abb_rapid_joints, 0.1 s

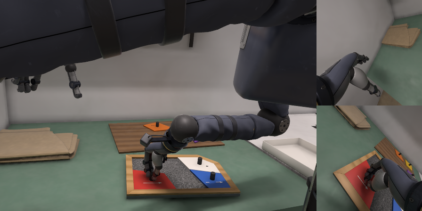R joints -15 13 -38 114 -38 -87 82, 333 -149 39, 4 -1 -100, 74 -67 3, 8, tips 15 35 124, 24 57 125, 7 58 125, -10 42 56, -22 42 51. L joints 69 33 -71 120 41 -98 75, 504 76 330, 0 0 -100, -100 0 0, 96, tips 15 12 123, 21 -106 124, 4 -106 125, -13 -107 122, -28 -104 102. Torso joints 797. Base. Camera 143 520 456, 26 -93 -27, -96 -29 7
T_ROB_R: MoveAbsJ [-15.4,12.8,-37.9,113.6,-38.2,-87.1,81.8], vmax, fine, tool0;
T_ROB_R: g_MoveTo 8.0;
T_ROB_R: Set_thumb [14.6,34.9,123.9];
T_ROB_R: Set_index [23.6,57.4,125.5];
T_ROB_R: Set_middle [6.5,58.4,124.8];
T_ROB_R: Set_ring [-10.4,42.3,56.1];
T_ROB_R: Set_little [-21.8,42.0,51.2];
T_ROB_L: MoveAbsJ [68.8,32.5,-70.8,119.8,40.8,-97.7,75.2], vmax, fine, tool0;
T_ROB_L: g_MoveTo 96.0;
T_ROB_L: Set_thumb [15.1,12.0,123.1];
T_ROB_L: Set_index [21.1,-105.7,124.2];
T_ROB_L: Set_middle [4.0,-106.2,125.3];
T_ROB_L: Set_ring [-12.5,-106.9,121.6];
T_ROB_L: Set_little [-28.1,-104.4,102.2];
Set_torso [796.6];
Set_base [0.0,0.0,0.0];

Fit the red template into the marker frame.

T_ROB_R: MoveAbsJ [-15.5,12.8,-38.0,113.6,-38.1,-87.0,81.8], vmax, fine, tool0;
T_ROB_R: g_MoveTo 0.0;
T_ROB_R: Set_thumb [16.1,45.4,120.8];
T_ROB_R: Set_index [22.9,50.7,123.1];
T_ROB_R: Set_middle [5.5,53.4,122.8];
T_ROB_R: Set_ring [-10.6,42.6,55.7];
T_ROB_R: Set_little [-21.3,41.6,51.5];
